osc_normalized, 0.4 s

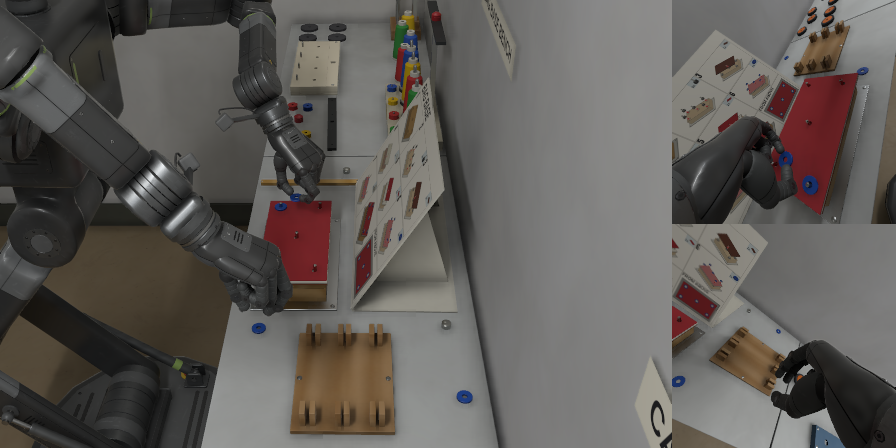R 379 -370 193, 0 0 -100, 100 0 0, 18, tips 15 30 125, 24 63 125, 6 63 125, -10 40 66, -22 39 59. L 400 37 89, 0 0 -100, -76 65 0, 9, tips 18 -29 107, 18 -63 108, 7 -45 63, -10 -42 56, -22 -42 51. Base. Camera 525 -1117 862, -4 81 -58, 100 3 -2

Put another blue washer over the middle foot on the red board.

[0.002, -0.006, -0.003, 0.003, 0.002, 0.000, 0.62, 0.000, 0.000, 0.000, 0.000, 0.000, 0.000, 0.000, 0.000, 0.000, 0.000, 0.000, 0.000, 0.000, 0.000, 0.000, 0.034, -0.405, 0.025, 0.005, 0.004, 0.058, 1.00, 0.000, 0.000, 0.000, 0.000, 0.000, 0.000, 0.000, 0.000, 0.000, -0.006, -0.004, -0.005, 0.000, 0.000, 0.000, 0.000, 0.000, 0.000]
